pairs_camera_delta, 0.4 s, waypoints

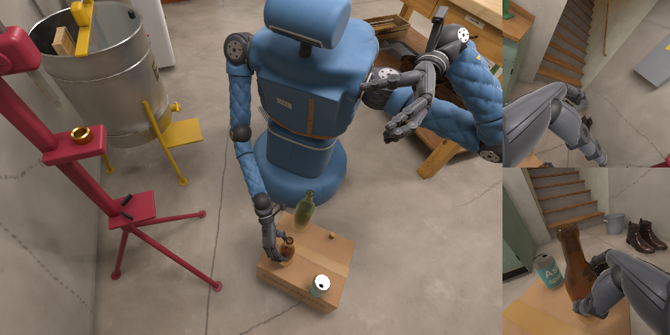R 138 335 1047, 67 64 39, -40 74 -54, 51, tips 17 13 123, 27 81 124, 6 80 125, -15 72 121. L 257 -123 525, -93 33 18, -20 -85 49, 96, tips 17 13 122, 29 -106 124, 6 -107 125, -18 -107 121. Camera 1353, -1 -59 -81

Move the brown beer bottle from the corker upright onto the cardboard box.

R: position x=+0 y=+0 z=+0 rotation rx=+0.0 ry=+0.0 rz=+0.0 grip=+4 thumb thumb_x=+0 thumb_y=-2 thumb_z=+0 index index_x=+0 index_y=+2 index_z=+0 middle middle_x=+0 middle_y=+2 middle_z=+0 ring ring_x=+0 ring_y=+2 ring_z=+0 | L: position x=+0 y=+0 z=+0 rotation rx=+0.0 ry=+0.1 rz=+0.0
